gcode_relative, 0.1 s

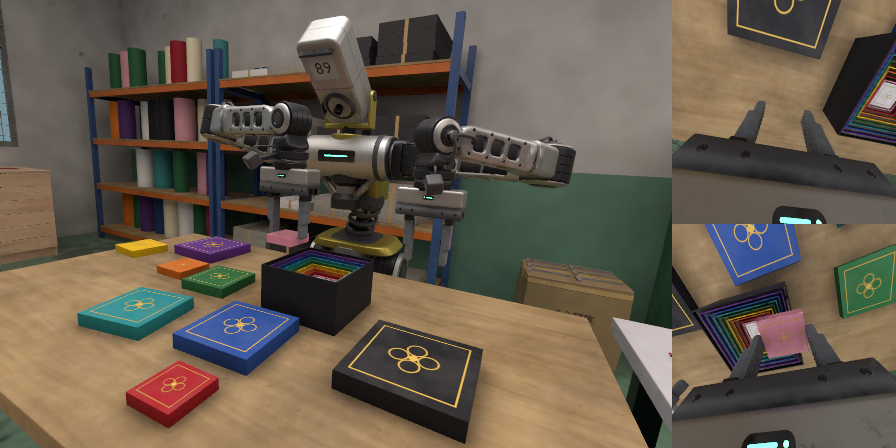R 427 75 957, 0 0 -100, -2 -100 0, 59. L 361 331 937, 0 0 -100, 1 -100 0, 51. Base. Camera 949 459 1097, -87 -46 -19, -48 88 5

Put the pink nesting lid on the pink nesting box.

T1 G91 G1 X-5.9 Y16.6 Z-4.5 A0.2 B0.1 C0.4 S54.0
